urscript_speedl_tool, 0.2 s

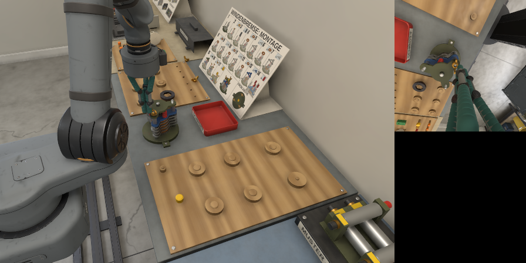R -150 555 702, 0 100 -2, -8 -2 -100, 2. Base. Camera 1549, 1 68 73, 100 -1 0

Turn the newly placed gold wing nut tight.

speedl(in_tool([0.086, -0.065, -0.003, 0.02, 0.03, -0.57]), a=5)
rq_move(255)
set_base([0.000, 0.000, 0.00])
